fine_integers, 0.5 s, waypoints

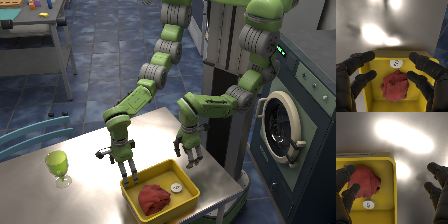R 631 -2 121, 0 0 -100, -34 -94 0, 116, tips 19 -66 146, 18 66 146, -18 66 146, -18 -66 147. L 437 151 139, 0 0 -100, 35 94 0, 53, tips 18 35 147, 18 -35 146, -18 -35 146, -18 34 147. Base. Camera 1125 638 1016, -60 -51 -61, -65 76 0
63105,-235,12145,-30909,5484,-26,11573,1860,-6592,14632,1842,6581,14647,-1842,6594,14646,-1842,-6580,14673,43699,15074,13872,-5534,-30923,41,5342,1841,3469,14672,1842,-3474,14621,-1842,-3451,14637,-1842,3449,14654,0,0,0

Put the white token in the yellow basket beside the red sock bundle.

done
